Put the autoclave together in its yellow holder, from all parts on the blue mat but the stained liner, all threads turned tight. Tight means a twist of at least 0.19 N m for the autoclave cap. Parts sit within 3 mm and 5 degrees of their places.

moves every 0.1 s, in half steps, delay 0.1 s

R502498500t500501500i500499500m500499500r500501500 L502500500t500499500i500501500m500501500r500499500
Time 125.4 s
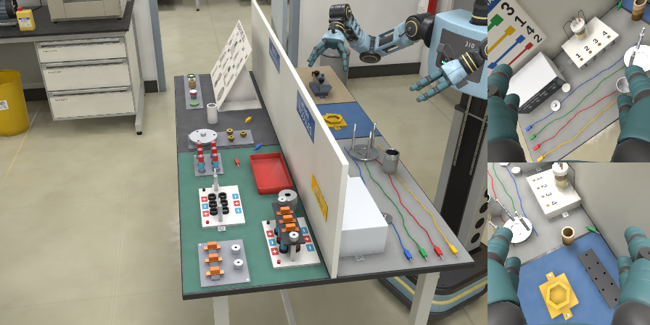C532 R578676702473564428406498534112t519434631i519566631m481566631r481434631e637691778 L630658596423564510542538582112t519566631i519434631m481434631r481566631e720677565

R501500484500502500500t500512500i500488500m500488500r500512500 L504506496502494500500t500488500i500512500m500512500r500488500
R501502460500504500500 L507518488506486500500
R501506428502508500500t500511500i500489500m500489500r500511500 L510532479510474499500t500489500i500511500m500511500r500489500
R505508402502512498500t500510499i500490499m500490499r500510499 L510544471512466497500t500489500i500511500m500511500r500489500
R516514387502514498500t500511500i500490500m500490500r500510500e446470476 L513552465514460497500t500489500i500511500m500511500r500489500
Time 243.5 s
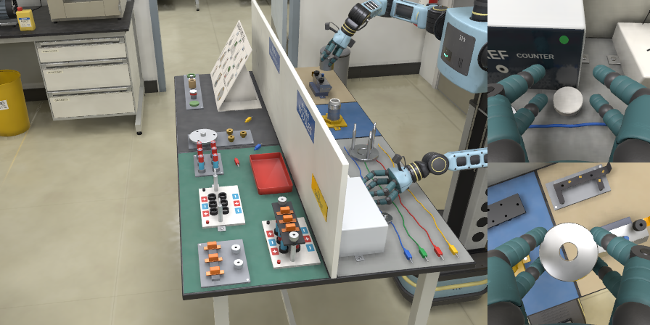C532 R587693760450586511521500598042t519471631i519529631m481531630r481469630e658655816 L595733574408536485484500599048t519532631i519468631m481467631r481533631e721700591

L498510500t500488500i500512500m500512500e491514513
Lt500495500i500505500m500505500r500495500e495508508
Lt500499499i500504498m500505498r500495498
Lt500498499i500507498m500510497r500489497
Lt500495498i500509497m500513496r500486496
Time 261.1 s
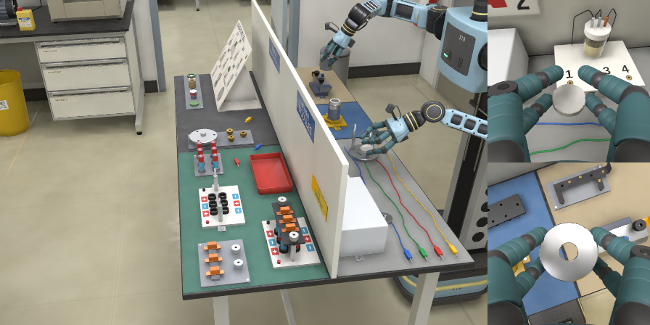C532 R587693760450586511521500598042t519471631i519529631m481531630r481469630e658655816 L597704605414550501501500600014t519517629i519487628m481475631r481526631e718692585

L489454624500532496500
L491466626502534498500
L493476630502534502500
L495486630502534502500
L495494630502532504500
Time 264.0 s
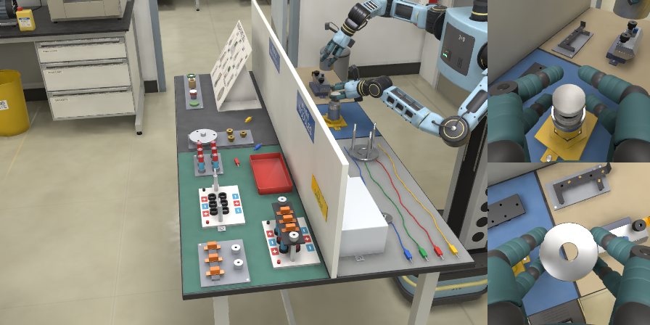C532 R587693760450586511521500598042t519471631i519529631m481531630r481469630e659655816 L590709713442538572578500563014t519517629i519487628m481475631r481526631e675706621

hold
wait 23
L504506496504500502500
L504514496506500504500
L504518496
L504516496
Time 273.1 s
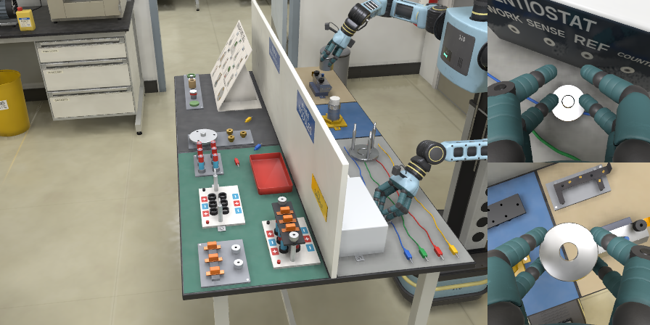C532 R587693760450586511521500598042t519471631i519529631m481531630r481469630e659655816 L602735553437570466452500588020t519518630i519482630m481482630r481518630e713692585

Lt500501501i500498501m500498501r500501501
Lt500498501i500501502m500502502r500499502
Li500503501m500502501
Lt500495500i500504500m500503501r500497501
L502506500t500495500i500505500m500505500r500495500
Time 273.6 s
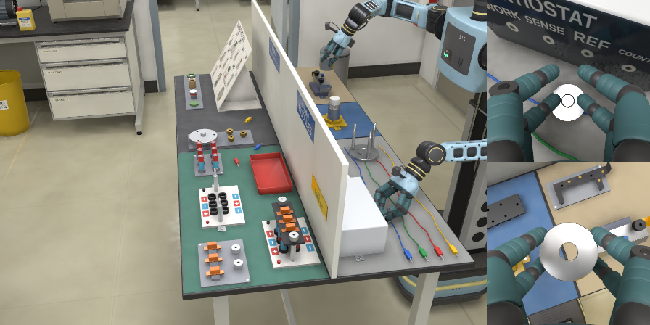C532 R587693760450586511521500598042t519471631i519529631m481531630r481469630e658655816 L602735553437570465452500588016t519516631i519484631m481483631r481517631e713693585

Lt500495500i500505500m500505500r500495500
Lt500495500i500505500m500506500r500494500
Lt500495500i500505500r500499500
Lt500495500i500505500m500502499
Lt500495500i500505500
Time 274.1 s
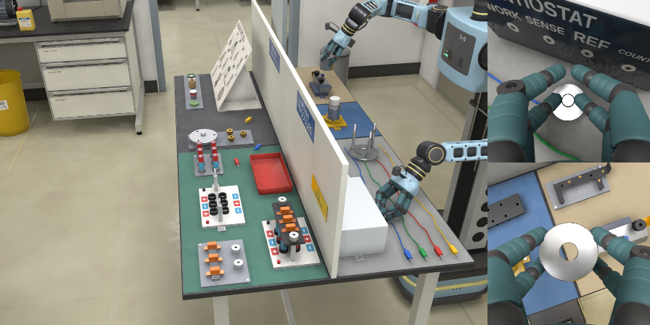C532 R587693760450586511521500598042t519471631i519529631m481531630r481469630e658655816 L603734553437569465452500588002t519508631i519490631m481485632r481514632e713693585

Lt500496500i500505500m500501499
Lt500498499i500503498m500507498r500494498
Lt500496497i500507496m500511496r500490496
L502504498t500498498i500504497m500508498r500494498
Lm500508498r500494498
L502502500
Li500503499
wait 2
L502476500
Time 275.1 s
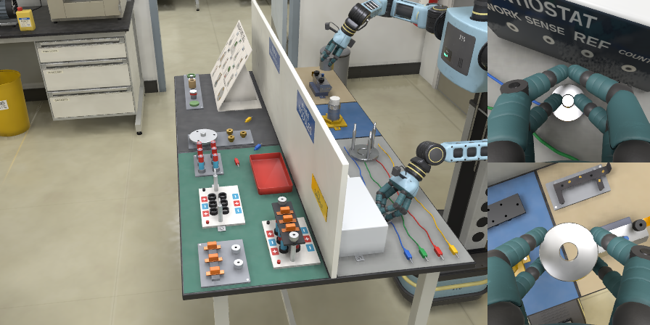C532 R587693760450586511521500598042t519471631i519529631m481531630r481469630e658655816 L602735553437570465452500588000t519506630i519493630m481485631r481513631e713692585

L502448500
L502418506500502502500
L503406518500504502500
L501406548500510500500e501476486
L499412574500514500500
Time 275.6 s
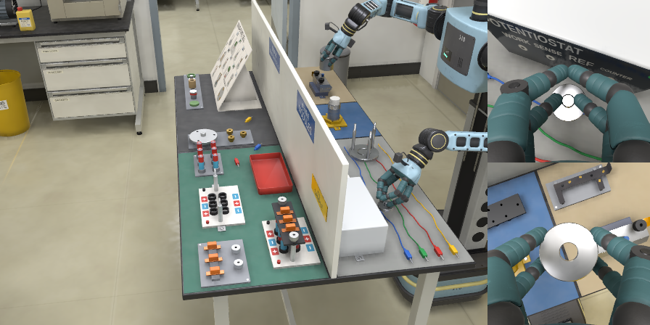C532 R587693760450586511521500598042t519471631i519529631m481531630r481469630e659655816 L602722555436569466453500588000t519506630i519493631m481485632r481514631e714688582

L495422596500518500500
L494430608500520500500
L494442618500522500500
L493454624500524500500
L493468628500526500500e469518512
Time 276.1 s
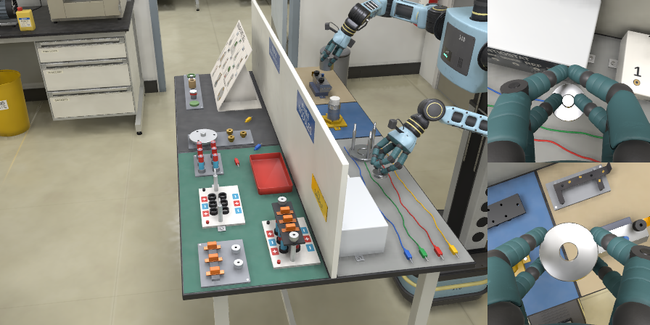C532 R587693760450586511521500598042t519471631i519529631m481531630r481469630e658655816 L600706577433569475466500594000t519506630i519493631m481486632r481514631e712685580

L493478630500526500500
Ri501478494m501473491r501527491 L492484632502526500500
L492486632502526500500
L492486632502526500500
L493486630500526500500
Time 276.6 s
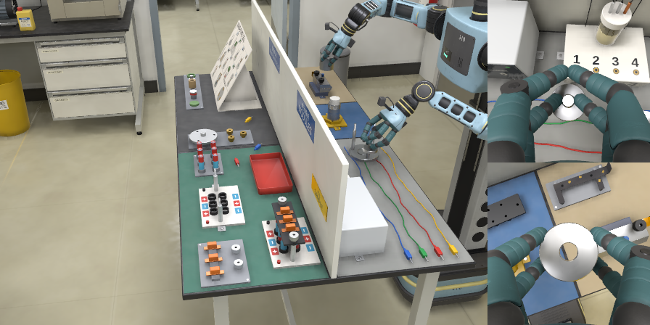C532 R587693760450586511521499598042t519471631i519529631m481531630r481469630e658655816 L598702609429570489486501599000t519506630i519493631m481486632r481514631e702690585

L493486630500526502500e441532540
L491486630500526502500
L492486632502526500500
L493486630502526500500
L493486630500526500500
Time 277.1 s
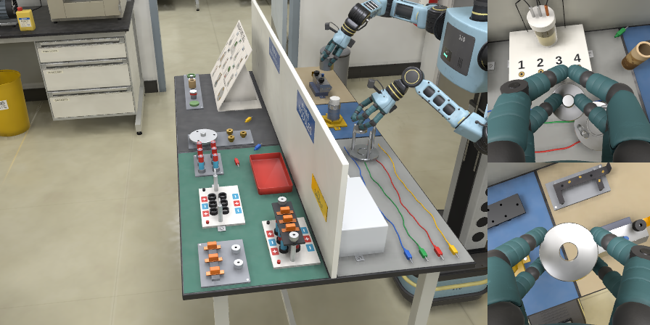C532 R587693760450586511521500598042t519471631i519529631m481531630r481469630e659655816 L595699635428569502503501600000t519506630i519493631m481486632r481514631e692695592

L493486630500524500500e431514561
L493486630500524500500e433512565
L493486628502526500500e437508568
L493484628502526502500e441502568
L493486628502526502500e443496570
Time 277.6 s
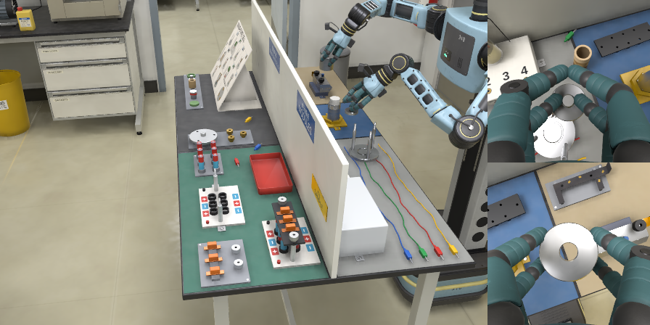C532 R587693760450586511521500598042t519471631i519529631m481531630r481469630e659655816 L592696667430570516523501597000t519506630i519493631m481486632r481514631e674698608

L493490628500526500500e447494572
L495496628500526500500e452492575
L493504628500524500500e458492575
L493516626502524502500e461484563
L493530620502524500500e466480554
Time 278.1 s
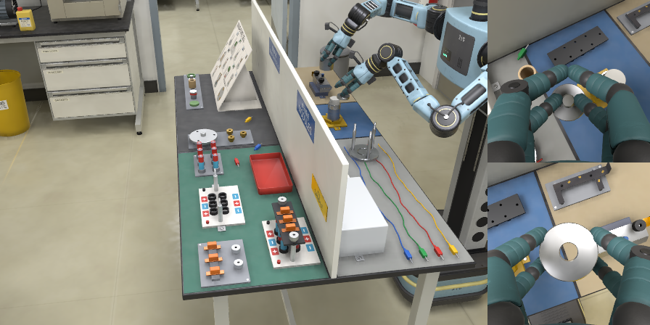C532 R587693760450586511521500598042t519471631i519529631m481531630r481469630e659655816 L590696693434570527539502592000t519506630i519493631m481486632r481514631e665696621

L494538610502522500500
L496536586502518500500
L498530562502512502500
L502518534502508502500
hold
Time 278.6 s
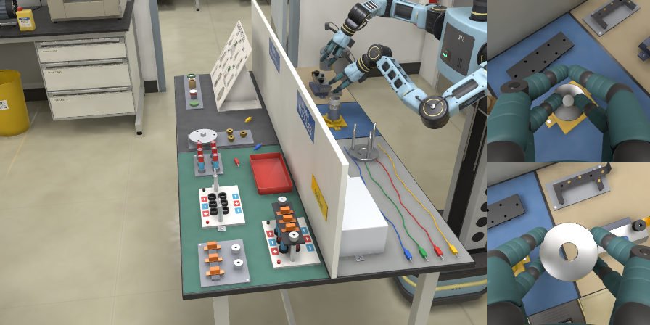C532 R587693760450586511521500598042t519471631i519529631m481531630r481469630e658655816 L588704714438570536551502586000t519506630i519493631m481486632r481514631e659693632

hold
L502498496
hold
hold
hold
L502508496502500500500
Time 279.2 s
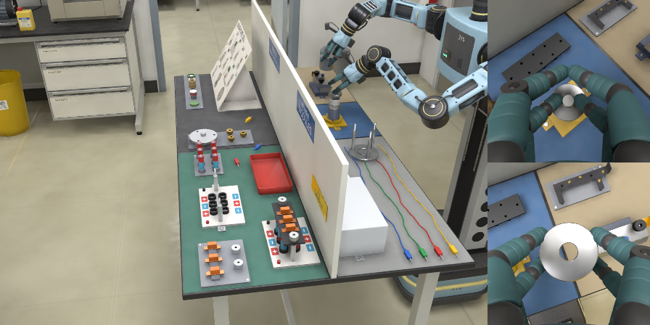C532 R587693760450586511521500598042t519471631i519529631m481531630r481469630e658655816 L588704715438569537552501585000t519506630i519493631m481486632r481514631e659694633

L500518496
L500522496
L500518496
hold
hold
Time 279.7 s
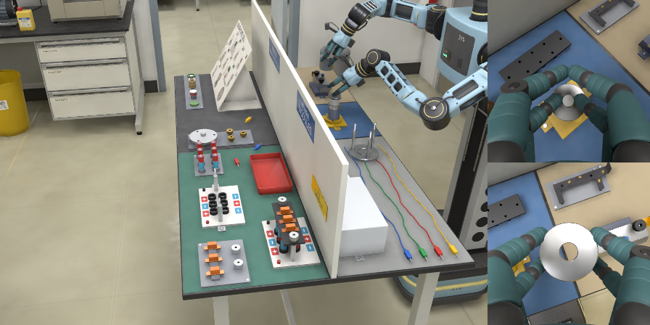C532 R587693760450586511521500598042t519471631i519529631m481531630r481469630e659655816 L588708715438569537552501585000t519506630i519493631m481486632r481514631e660695632

L504500498
hold
hold
L504496498
Lt500501500i500501499m500504498r500496499
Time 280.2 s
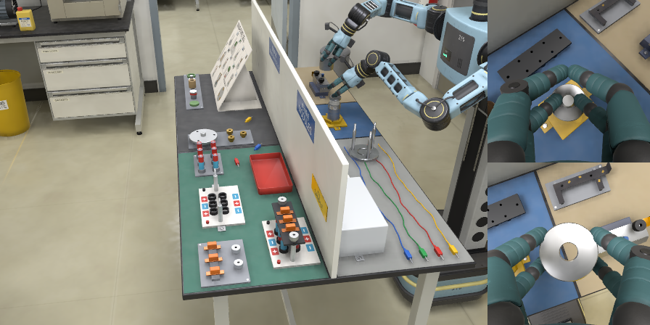C532 R587693760450586511521500598042t519471631i519529631m481531630r481469630e659655816 L588708715438569537552501585000t519506630i519493631m481486632r481514631e661695632

Lt500509500i500493500m500498499r500503499
Lt500516501i500485501m500492500r500509500
Lt500516501i500484501m500491500r500510500
Lm500492500
Lt500505500
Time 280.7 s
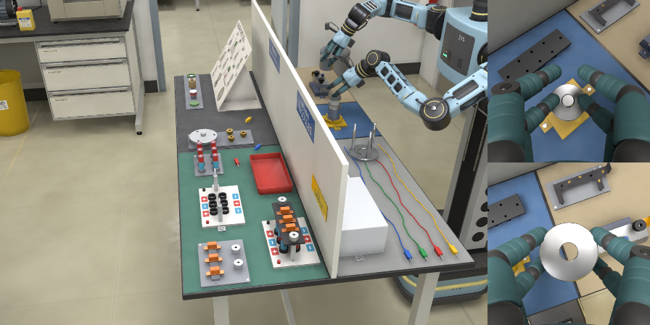C532 R587693760450586511521500598042t519471631i519529631m481531630r481469630e658655816 L588708715438569537552501585021t519519631i519482631m481480631r481520631e661695632

hold
R504494494500498500500 L502494496
R506488476500490500500 L502472494
R507480452500480500500 L505450486t500505500i500494500m500495500r500505500
R509474426500470500500 L511446457502500502500t500514500i500486500m500486500r500514500
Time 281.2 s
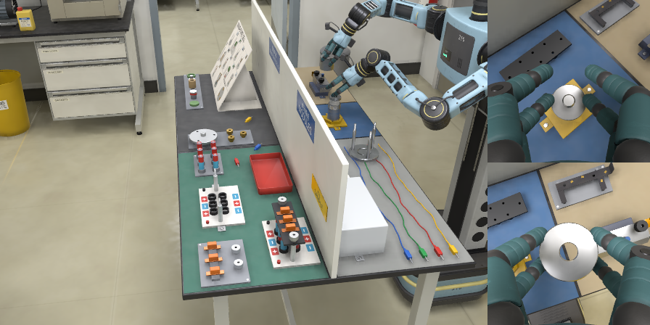C532 R587692758450586509518500598042t519471631i519529631m481531630r481469630e658655816 L588706714438569537552501585032t519524631i519476631m481476631r481524631e660695632

R509472406500462500500 L516456421m500487500e516502443
R509478396500456500500 L522470389504500502500
R510488392500454502500 L525478375
R512504393500454502500 L525482371502498504500
R512520395500454500500 L525484371
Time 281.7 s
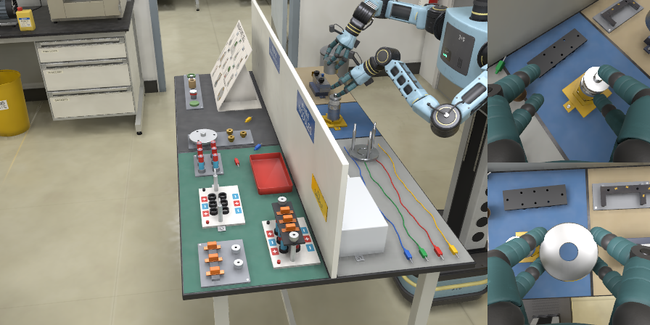C532 R588689737449586494488499599042t519471631i519529631m481531630r481469630e650654809 L592698695437567539552500585059t519538631i519463631m481463631r481537631e664694619

R511534397500454500500 L525484371502500502500
R509542402500456500500 L525484369502500502500e573490409
R510540419498464500500 L525486371502500502500
R508532440498474500500 L525486377502500502500
R506518466 L521488401
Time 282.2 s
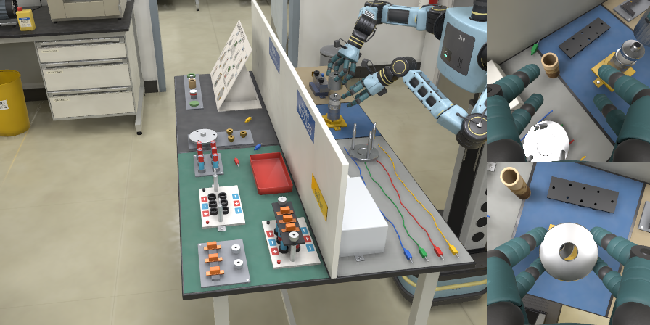C532 R590697715454586478456500590042t519471631i519529631m481531630r481469630e641658799 L597694664435565540552499586059t519538631i519462631m481462631r481538631e683692594

R503506486500494502500 L517490427500500502500
L509494459
hold
L502498496
hold
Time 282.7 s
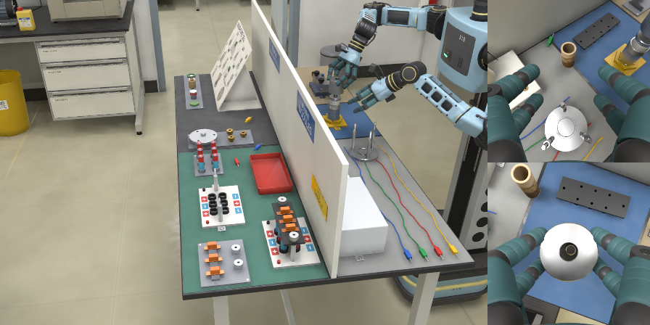C532 R590699713454586477453499588042t519471631i519529631m481531630r481469630e640659798 L599693655435564540552500585059t519538631i519462631m481462631r481538631e689689588

R504496502
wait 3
R504496502 L502500502
hold
hold
L504498500
hold
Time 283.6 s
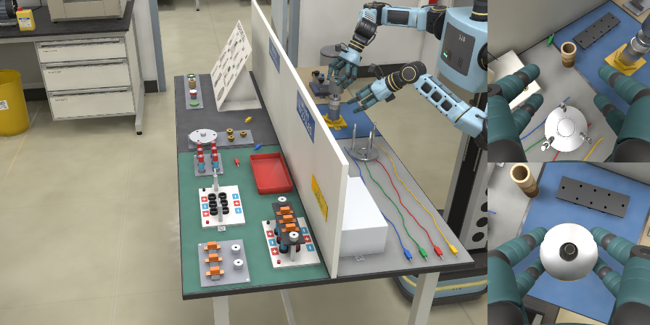C532 R590699713454586477453499589042t519471631i519529631m481531630r481469630e641659798 L599693655435564540552500586059t519538631i519462631m481462631r481538631e689689589

hold
R502512500
R502528502
R502534502e502508502
R504532502e502506502
R504528500498500500500
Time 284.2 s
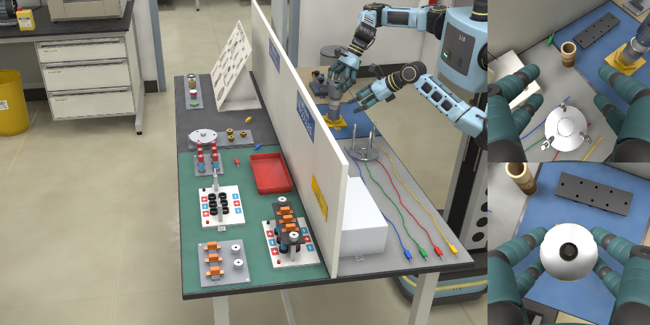C532 R590703713454586477453499588042t519471631i519529631m481531630r481469630e641660798 L599693655435564540552500586059t519538631i519462631m481462631r481538631e689689588

R504530500
R504530500
R504528502
R504524502
R504520500
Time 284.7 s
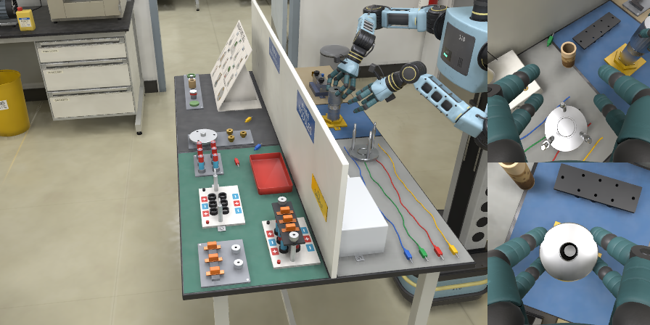C532 R590711713455586476453500589042t519471631i519529631m481531630r481469630e641663799 L599693655435564540552500586059t519538631i519462631m481462631r481538631e689689588

R502516500
R504516500
hold
hold
hold
